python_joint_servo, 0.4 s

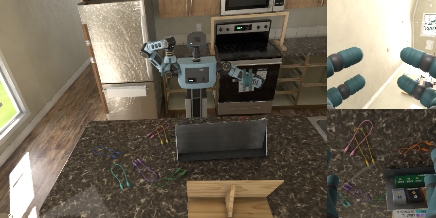R joints -17 142 57 92 -36 108 136, 363 -195 450, 0 0 -100, 0 100 0, 112, tips 19 -66 131, 19 66 131, -19 66 131, -19 -66 131. L joints 38 63 -21 117 -18 -21 81, 597 278 484, 86 -23 46, 47 -3 -88, 36, tips 19 26 110, 19 -26 110, -19 -26 111, -19 26 111. Torso joints 764. Base. Camera 1915 -90 1146, -84 -10 -54, -7 99 -8
right.servo_j([-0.292, 2.479, 0.997, 1.601, -0.633, 1.889, 2.372])
right.gripper.move(0.112)
right.move_thumb(0.019, -0.066, 0.131)
right.move_index(0.019, 0.066, 0.131)
right.move_middle(-0.019, 0.066, 0.131)
right.move_ring(-0.019, -0.066, 0.131)
left.servo_j([0.670, 1.101, -0.368, 2.046, -0.307, -0.363, 1.406])
left.gripper.move(0.036)
left.move_thumb(0.019, 0.026, 0.110)
left.move_index(0.019, -0.026, 0.110)
left.move_middle(-0.019, -0.026, 0.111)
left.move_ring(-0.019, 0.026, 0.111)
torso.move(0.764)
base.move(0.000, 0.000, 0.000)

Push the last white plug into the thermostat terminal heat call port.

right.servo_j([-0.292, 2.481, 0.997, 1.598, -0.633, 1.890, 2.371])
left.servo_j([0.068, 1.081, 0.314, 2.230, 0.112, -1.004, 1.189])
left.gripper.move(0.035)
left.move_middle(-0.019, -0.027, 0.111)
left.move_ring(-0.019, 0.027, 0.111)
